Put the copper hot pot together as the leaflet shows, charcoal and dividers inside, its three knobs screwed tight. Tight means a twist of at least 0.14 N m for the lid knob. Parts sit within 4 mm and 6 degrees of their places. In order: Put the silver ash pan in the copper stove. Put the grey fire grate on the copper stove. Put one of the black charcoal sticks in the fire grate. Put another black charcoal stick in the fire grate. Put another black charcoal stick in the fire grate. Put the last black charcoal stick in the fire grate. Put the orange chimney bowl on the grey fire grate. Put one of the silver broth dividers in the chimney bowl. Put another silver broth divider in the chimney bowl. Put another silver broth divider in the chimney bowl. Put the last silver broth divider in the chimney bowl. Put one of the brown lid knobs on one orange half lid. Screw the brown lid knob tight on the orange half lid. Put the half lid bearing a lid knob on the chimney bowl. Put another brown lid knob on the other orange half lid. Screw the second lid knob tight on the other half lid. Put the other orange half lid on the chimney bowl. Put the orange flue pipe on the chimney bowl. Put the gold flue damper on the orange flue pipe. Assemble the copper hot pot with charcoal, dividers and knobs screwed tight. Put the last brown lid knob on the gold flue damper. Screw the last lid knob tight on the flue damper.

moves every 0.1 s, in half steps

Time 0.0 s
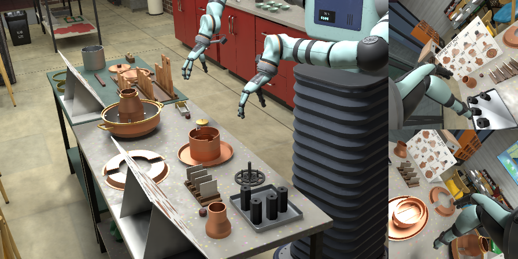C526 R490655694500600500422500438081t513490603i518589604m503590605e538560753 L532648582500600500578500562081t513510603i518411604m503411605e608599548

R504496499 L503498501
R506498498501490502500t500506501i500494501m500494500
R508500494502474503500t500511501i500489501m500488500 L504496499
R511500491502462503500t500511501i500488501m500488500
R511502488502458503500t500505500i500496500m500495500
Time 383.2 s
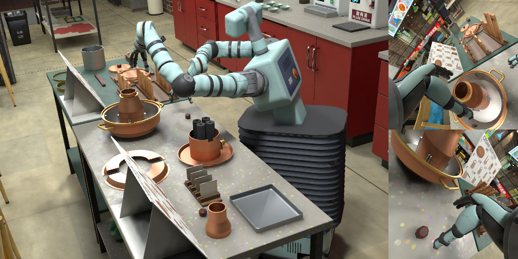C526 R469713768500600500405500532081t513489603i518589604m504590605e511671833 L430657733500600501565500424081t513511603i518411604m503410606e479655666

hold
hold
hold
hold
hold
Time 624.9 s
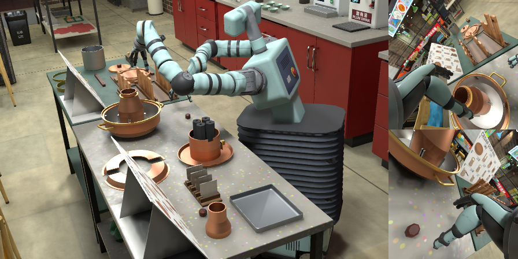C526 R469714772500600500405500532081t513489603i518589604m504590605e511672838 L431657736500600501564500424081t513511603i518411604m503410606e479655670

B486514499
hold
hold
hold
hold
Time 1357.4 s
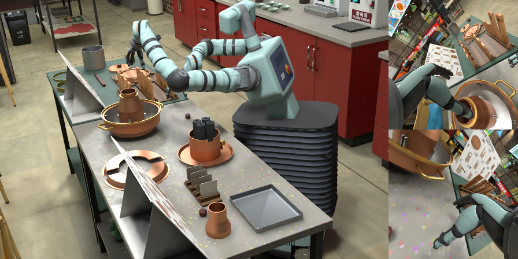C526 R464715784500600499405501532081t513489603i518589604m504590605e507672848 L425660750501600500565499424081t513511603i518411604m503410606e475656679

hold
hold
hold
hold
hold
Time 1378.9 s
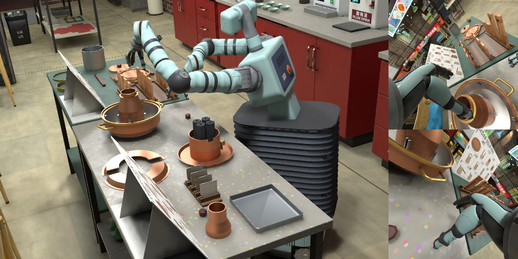C526 R464714783500600500405500532081t513489603i518589604m504590605e507672848 L425660748501600501565500424081t513511603i518411604m503410606e475656679

B499501500
B493508500
B483518500
B476525500
B476525500
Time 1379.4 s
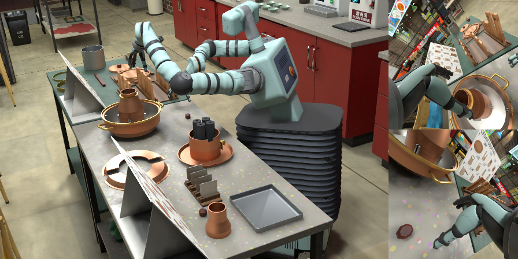C526 R468714775500600500405500532081t513489603i518589604m504590605e510672839 L429660739501600500565500424081t513511603i518411604m503410606e478656670

B483518500
hold
hold
hold
hold
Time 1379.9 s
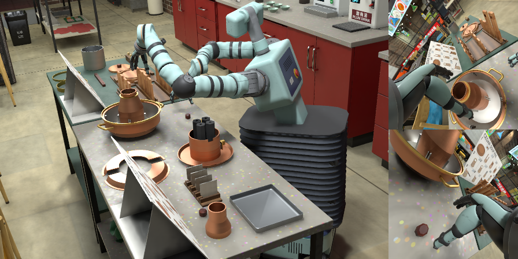C526 R469715770500600499405501532081t513489603i518589604m504590605e512673834 L430660735501600500564499424081t513511603i518411604m503410606e480656665

hold
hold
hold
hold
hold
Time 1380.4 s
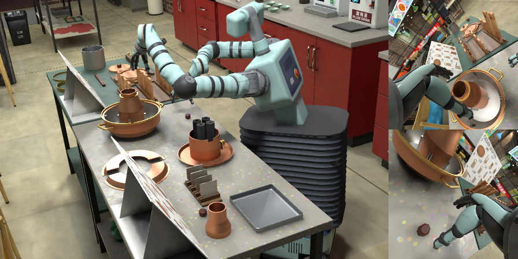C526 R470714768500600500405500532081t513489603i518589604m504590605e512672833 L431660733501600500565500424081t513511603i518411604m503410606e480656665

hold
hold
hold
hold
B503497500
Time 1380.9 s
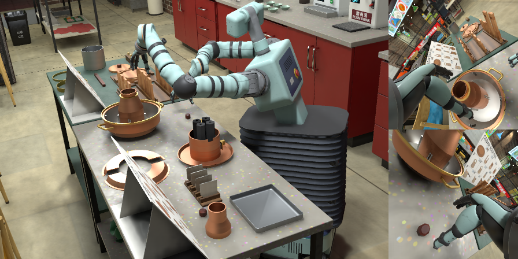C526 R470714768500600500405500532081t513489603i518589604m504590605e512672833 L431660733501600501565500424081t513511603i518411604m503410606e480656665

B512489499
B522480499
B525476499
B522479499
B512489499
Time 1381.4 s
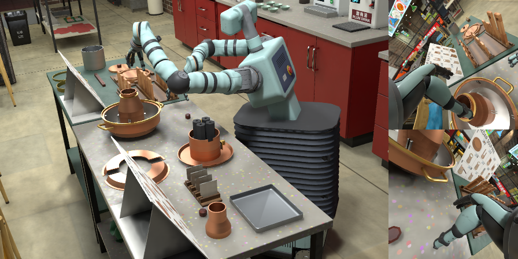C526 R464715783501600499405501533081t513489603i518589604m504590605e507673847 L424660749501600500564499423081t513511603i518411604m503410606e474656678

hold
hold
hold
L497502509
hold
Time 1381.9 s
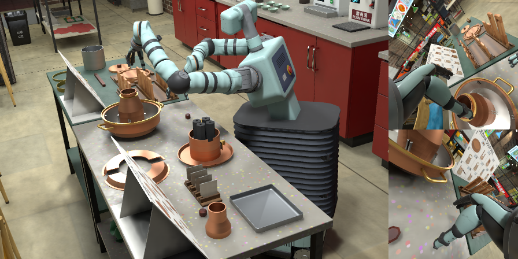C526 R464714782500600500405500532081t513489603i518589604m504590605e507672847 L425660747501600501564500423081t513511603i518411604m503410606e474656679

hold
hold
hold
hold
hold
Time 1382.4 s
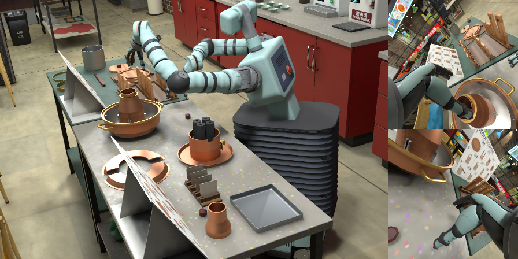C526 R464714782500600500405500532081t513489603i518589604m504590605e507672847 L425660747500600501564500423081t513511603i518411604m503410606e474656679

hold
hold
hold
hold
hold
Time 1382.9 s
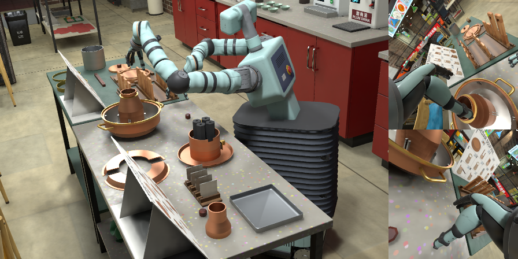C526 R464714783500600500405500533081t513489603i518589604m504590605e507672847 L425660747501600501564500423081t513511603i518411604m503410606e474656679

hold
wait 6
B498502500
B490509501
B480518501
B476523502
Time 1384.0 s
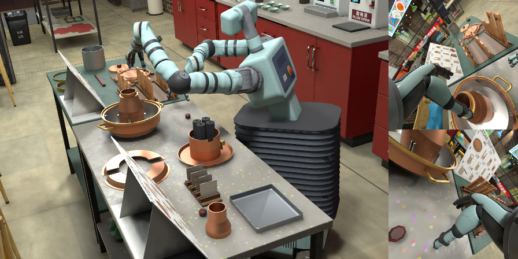C526 R466715778500600499405501532081t513489603i518589604m504590605e509672841 L427660743501600500564499423081t513511603i518411604m503410606e477656673

B478521502
B487513501
hold
hold
hold
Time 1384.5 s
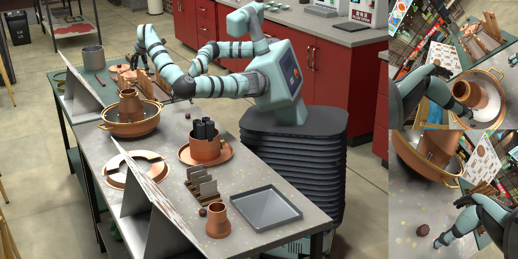C526 R469714769500600500405500532081t513489603i518589604m504590605e512673834 L430660733501600501565500424081t513511603i518411604m503410606e479656666

hold
hold
hold
hold
hold
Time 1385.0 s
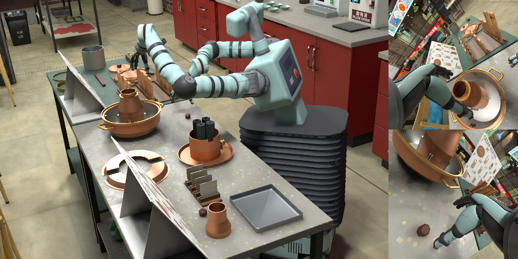C526 R470714768500600500405500532081t513489603i518589604m504590605e512672833 L431660733501600501565500424081t513511603i518411604m503410606e480656665

hold
hold
hold
hold
hold
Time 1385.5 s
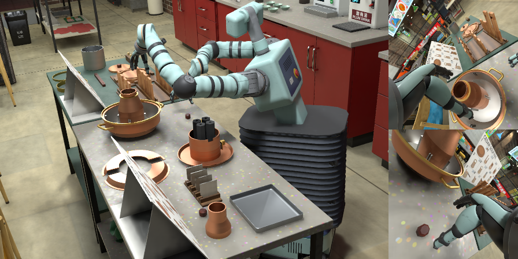C526 R470714769500600500405500532081t513489603i518589604m504590605e512672833 L430660733500600501565500424081t513511603i518411604m503410606e480656665

B506494500
B516484499
B524476499
B525475498
B519481498
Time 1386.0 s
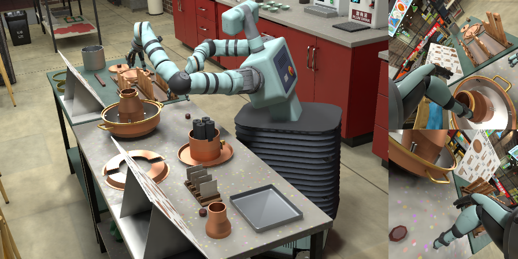C526 R465714779500600500405500532081t513489603i518589604m504590605e507673846 L426660744501600500564500424081t513511603i518411604m503410606e474656678

B509491499
hold
hold
hold
hold
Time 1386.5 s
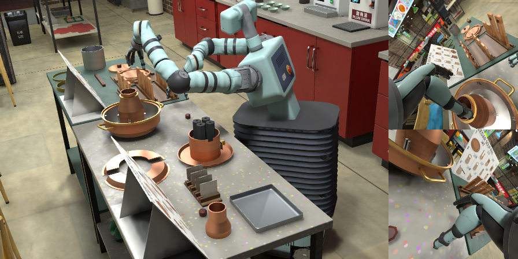C526 R464714783500600500405500532081t513489603i518589604m504590605e506672848 L425659747500600501564501423081t513511603i518411604m503410606e474656680

hold
hold
hold
hold
hold
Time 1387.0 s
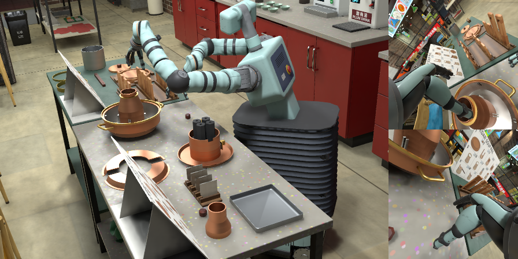C526 R464714784500600500405500532081t513489603i518589604m504590605e506672849 L424660749500600501564500423081t513511603i518411604m503410606e474656680

hold
hold
hold
hold
hold
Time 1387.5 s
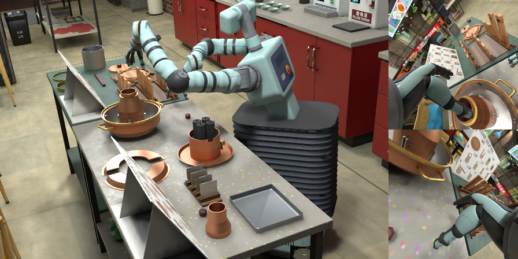C526 R464714784500600500405500533081t513489603i518589604m504590605e506672849 L424660749501600501564500423081t513511603i518411604m503410606e474656680

hold
hold
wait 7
B495504500
B486513500
B477522500
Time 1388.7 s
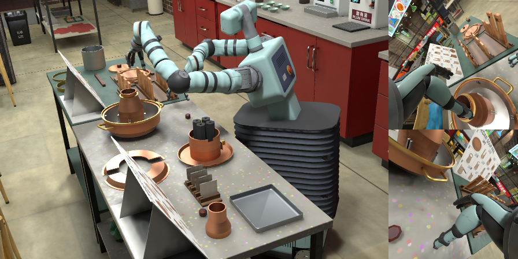C526 R465715782500600499405501533081t513489603i518589604m504590605e508672845 L425660747501600500564499423081t513511603i518411604m503410606e475656677

B473526500
B476522499
B486512500
hold
hold
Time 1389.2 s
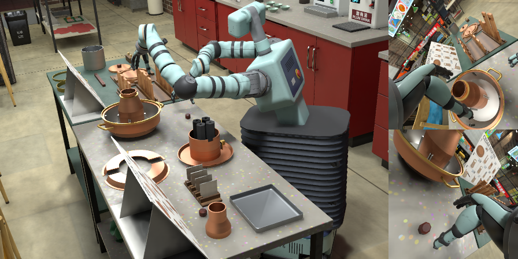C526 R471714769500600500405500533081t513489603i518589604m504590605e514673834 L431660734501600500564500423081t513511603i518411604m503410606e480656666

hold
hold
hold
hold
hold
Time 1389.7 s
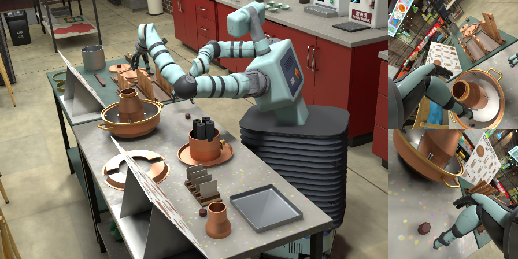C526 R471714768500600500405500532081t513489603i518589604m504590605e513672833 L432660733500600501564500423081t513511603i518411604m503410606e481656665

hold
hold
hold
L504496499
hold
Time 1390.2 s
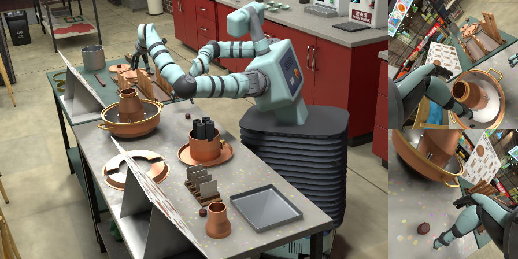C526 R471714769500600500405500533081t513489603i518589604m504590605e513672833 L431660733501600501564500423081t513511603i518411604m503410606e481656665

B501499500
B509491500
B519481501
B526475502
B525476501
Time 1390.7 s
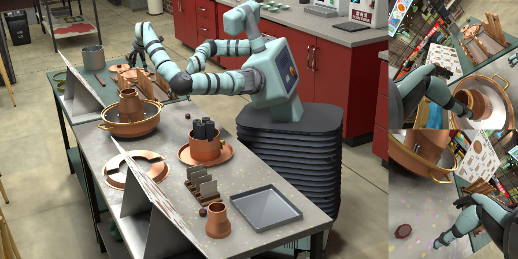C526 R466714780500600500405500532081t513489603i518589604m504590605e509673843 L426660745501600500564500424081t513511603i518411604m503410606e476656675

B517483500
hold
hold
hold
hold
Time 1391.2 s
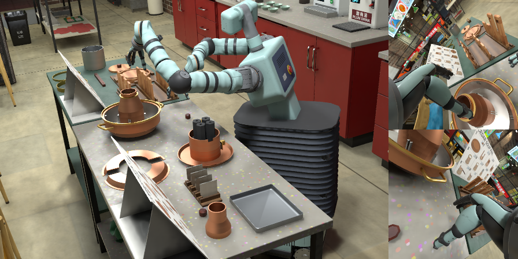C526 R465714782500600500405500532081t513489603i518589604m504590605e507672848 L426659747500600501565501424081t513511603i518411604m503410606e475656679

hold
hold
hold
hold
hold
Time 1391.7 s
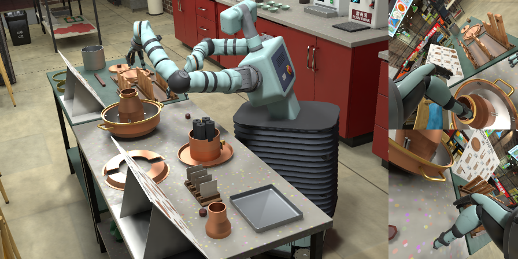C526 R464714783500600500405500532081t513489603i518589604m504590605e507672848 L425660748500600501564500424081t513511603i518411604m503410606e475656680

hold
hold
hold
hold
hold
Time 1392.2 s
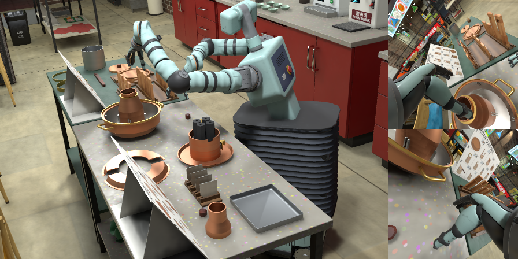C526 R464714783500600500405500532081t513489603i518589604m504590605e507672848 L425660748501600501564500424081t513511603i518411604m503410606e475656680

hold
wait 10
B497504500
B488513500
B479523500
B476527500
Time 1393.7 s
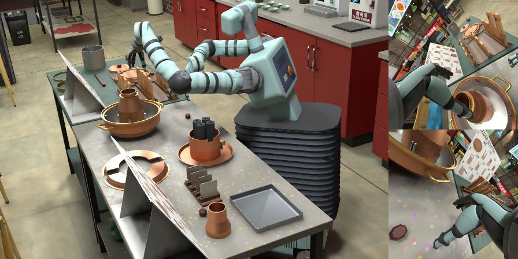C526 R467715777500600499405501532081t513489603i518589604m504590605e509672841 L427660743501600500564499424081t513511603i518411604m503410606e477656672

B480524500
B489513500
hold
hold
hold
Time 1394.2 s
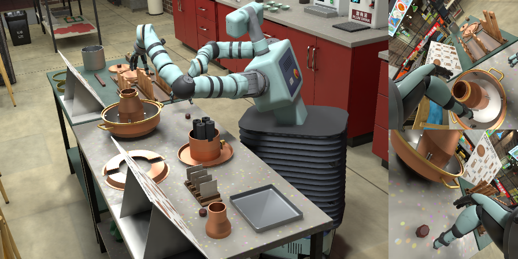C526 R469715770500600499405501532081t513489603i518589604m504590605e512673834 L430660735501600500564499423081t513511603i518411604m503410606e479656665

hold
hold
hold
hold
hold
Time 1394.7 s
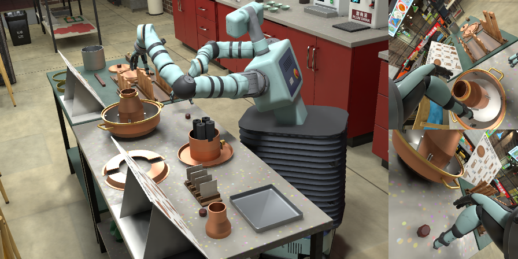C526 R469714768500600500405500532081t513489603i518589604m504590605e512672833 L430660733501600501564500424081t513511603i518411604m503410606e480656665

hold
hold
hold
hold
hold
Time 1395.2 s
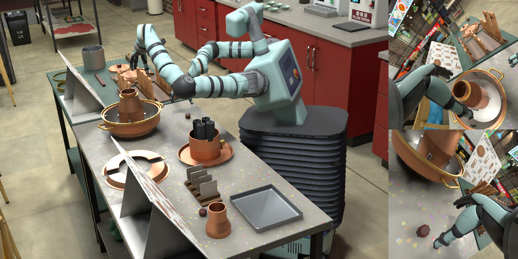C526 R469714768500600500405500532081t513489603i518589604m504590605e512672833 L430660733501600501564500424081t513511603i518411604m503410606e480656665

B505496500
B514487500
B523478500
B527476500
B522480500
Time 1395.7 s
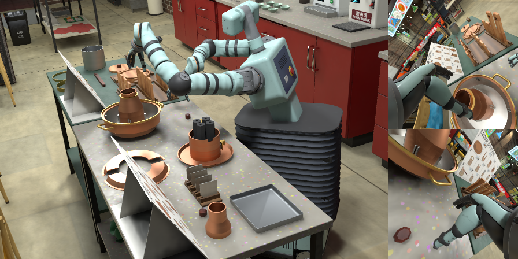C526 R465714777500600500405500532081t513489603i518589604m504590605e507673844 L426660742501600501564500424081t513511603i518411604m503410606e474656676

B511490500
hold
R510490486
hold
hold
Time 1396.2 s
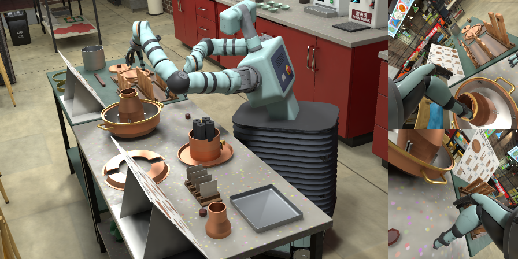C526 R463714781500600500405500532081t513489603i518589604m504590605e505672847 L424659746500600501565501424081t513511603i518411604m503410606e473656678

hold
hold
hold
hold
hold
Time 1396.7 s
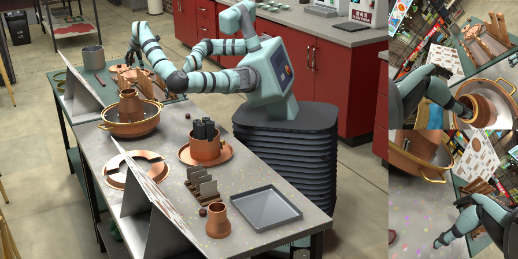C526 R463714782500600500405500532081t513489603i518589604m504590605e505672847 L424660747500600501564500424081t513511603i518411604m503410606e473656679

hold
hold
hold
hold
hold
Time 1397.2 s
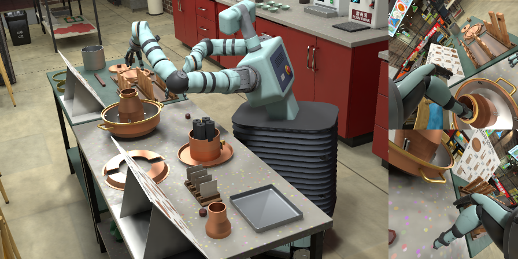C526 R463714783500600500405500532081t513489603i518589604m504590605e505672847 L423660747501600501564500424081t513511603i518411604m503410606e473656679

hold
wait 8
B498502500
B490509499
B480519499
B475524499
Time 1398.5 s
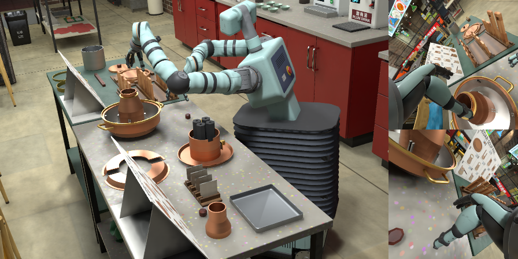C526 R465715778500600499405501532081t513489603i518589604m504590605e508672842 L425660744501600500564499423081t513511603i518411604m503410606e476656673

B478522499
B487513499
hold
hold
hold
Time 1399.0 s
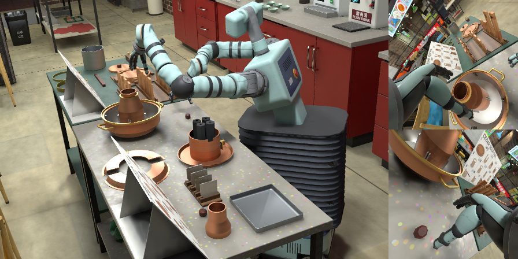C526 R468715770500600500406500533081t513489603i518589604m504590605e512673835 L429660736501600500564499423081t513511603i518411604m503410606e478656667

hold
hold
hold
hold
hold
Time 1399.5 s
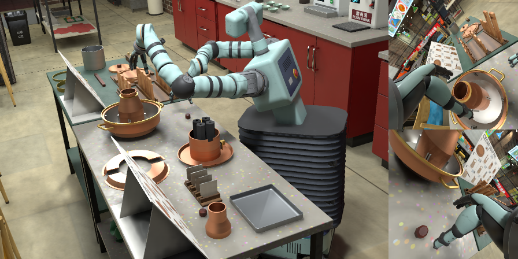C526 R469714769500600500405500533081t513489603i518589604m504590605e511672834 L430660734500600501564500423081t513511603i518411604m503410606e478656666

hold
hold
hold
hold
B501499500
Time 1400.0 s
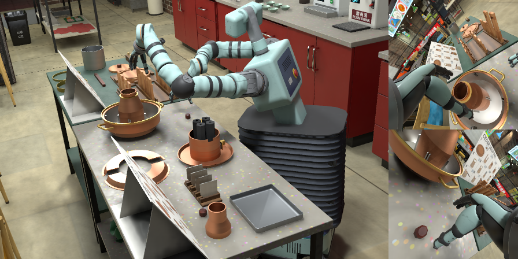C526 R469714769500600500405500533081t513489603i518589604m504590605e511672834 L429660734501600501564500423081t513511603i518411604m503410606e478656666

B507492500
B516480501
B522473502
B521473502
B515481501
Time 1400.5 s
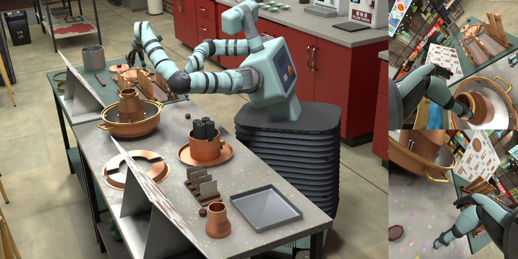C526 R464715783500600499405501532081t513489603i518589604m504590605e508673847 L425660748501600500564499423081t513511603i518411604m503410606e475656679

hold
hold
hold
hold
hold
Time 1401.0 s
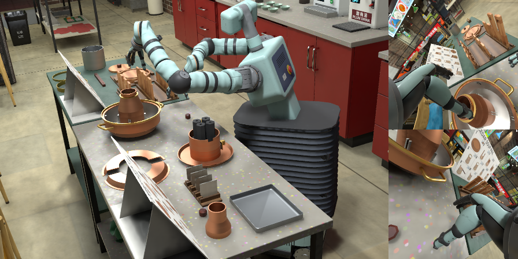C526 R464714783500600500405500532081t513489603i518589604m504590605e507672848 L425660747500600501565500424081t513511603i518411604m503410606e475656680

hold
hold
hold
hold
hold
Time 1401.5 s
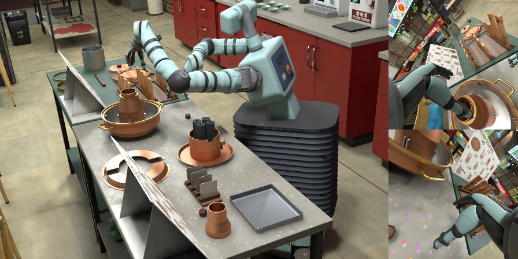C526 R464714784500600500405500532081t513489603i518589604m504590605e507672849 L425660748500600501565500424081t513511603i518411604m503410606e475656680

hold
hold
hold
hold
hold
